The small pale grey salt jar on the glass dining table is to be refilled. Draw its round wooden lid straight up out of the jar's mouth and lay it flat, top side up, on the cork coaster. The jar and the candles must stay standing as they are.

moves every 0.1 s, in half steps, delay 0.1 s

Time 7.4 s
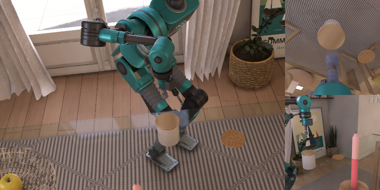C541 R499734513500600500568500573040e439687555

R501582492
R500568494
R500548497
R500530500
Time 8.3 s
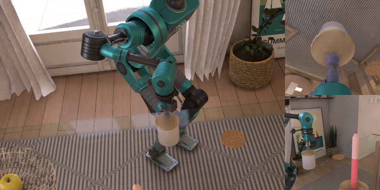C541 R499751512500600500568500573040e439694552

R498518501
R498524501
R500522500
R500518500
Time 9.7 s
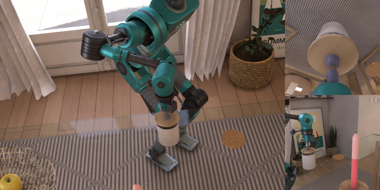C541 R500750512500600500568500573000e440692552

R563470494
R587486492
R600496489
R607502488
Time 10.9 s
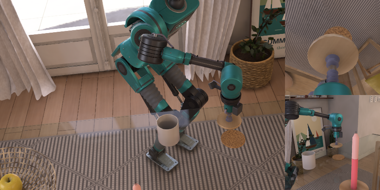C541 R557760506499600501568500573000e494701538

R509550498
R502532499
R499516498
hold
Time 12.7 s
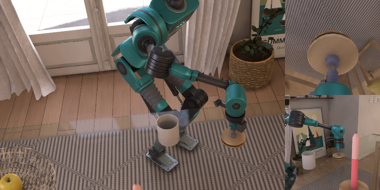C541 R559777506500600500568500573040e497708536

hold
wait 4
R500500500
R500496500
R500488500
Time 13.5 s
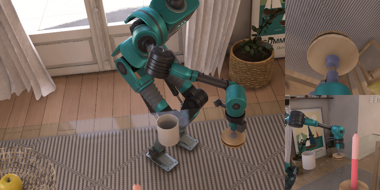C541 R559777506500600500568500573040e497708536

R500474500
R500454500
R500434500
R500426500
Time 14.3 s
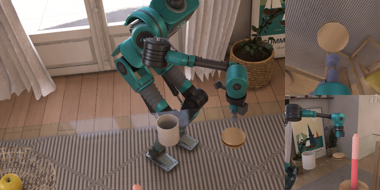C541 R559755506500600500568500573040e494699538

R500490500
hold
hold
hold
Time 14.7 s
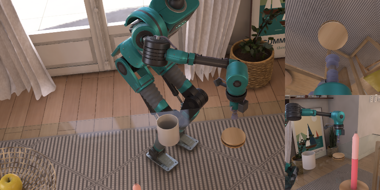C541 R559753506500600500568500573040e494697539

hold
hold
hold
hold
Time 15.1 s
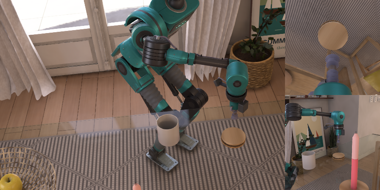C541 R559753506500600500568500573040e494697539

hold
hold
hold
hold
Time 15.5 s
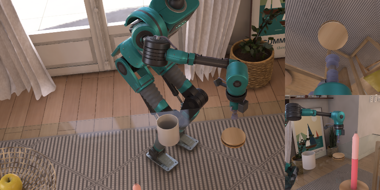C541 R559753506500600500568500573040e494697539

done
